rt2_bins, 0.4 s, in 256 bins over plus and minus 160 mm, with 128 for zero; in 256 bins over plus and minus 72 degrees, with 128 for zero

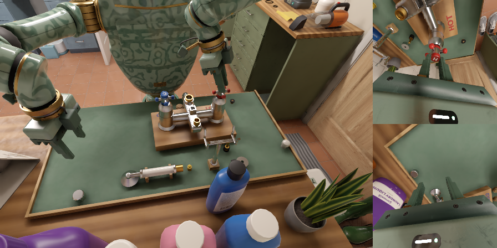R 579 -238 1038, 0 1 -100, -97 24 0, 54. L 454 183 1081, 17 34 -93, -84 54 5, 21. Base. Camera 892 -18 1440, -63 13 -76, 17 98 3

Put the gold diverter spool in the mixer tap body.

0 128 128 128 128 128 128 129 128 128 128 128 128 128 182 128 128 128
